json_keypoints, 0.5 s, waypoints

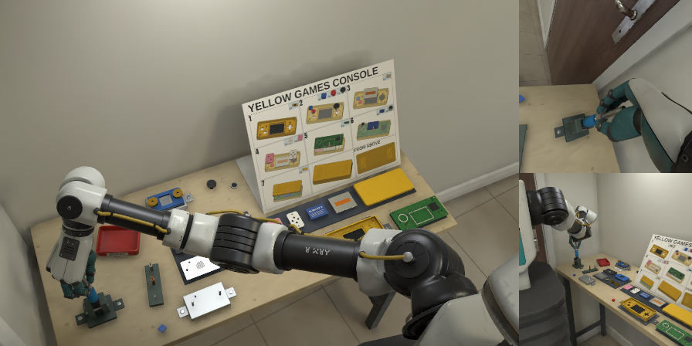R 563 -430 945, 0 0 -100, 50 86 0, 8, tips 16 35 124, 24 58 125, 6 59 125, -10 43 56, -22 41 51. Base. Camera 361 111 1993, -16 -57 -80, -97 22 4
{"arm": {"points": [563.3, -430.2, 1064.7, 556.1, -442.5, 944.7, 570.3, -418.2, 944.7], "thumb": [16.3, 35.2, 124.2], "index": [24.4, 57.8, 125.0], "middle": [6.3, 59.0, 125.5], "ring": [-9.9, 43.3, 55.6], "little": [-21.6, 41.4, 50.9]}, "base": [0.0, 0.0, 0.000]}

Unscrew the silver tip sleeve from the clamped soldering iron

{"arm": {"points": [564.5, -429.2, 1064.8, 559.1, -437.8, 944.8, 569.4, -420.7, 944.8], "thumb": [15.5, 44.1, 122.2], "index": [23.3, 53.6, 123.9], "middle": [6.6, 55.1, 124.5], "ring": [-10.0, 43.6, 55.3], "little": [-20.9, 40.5, 51.7]}}
